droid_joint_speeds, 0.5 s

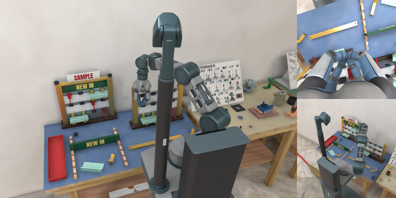R joints 77 -105 40 63 -23 78 18, 487 97 258, -7 5 -100, 84 54 -3, 3, tips 0 -10 157, 10 0 157, 0 12 158, -11 0 157. Torso joints 594. Base. Camera -700 415 1096, 80 -24 -55, -28 -96 2

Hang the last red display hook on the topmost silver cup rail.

[-0.17, 0.40, -0.04, 0.02, -0.28, 0.04, -0.05, 1.00, 0.000, 0.000, 0.000, 0.000, 0.000, 0.000, 0.000, 0.000, 0.000, 0.000, 0.000, 0.000, 0.000, 0.000, 0.000, 0.000]
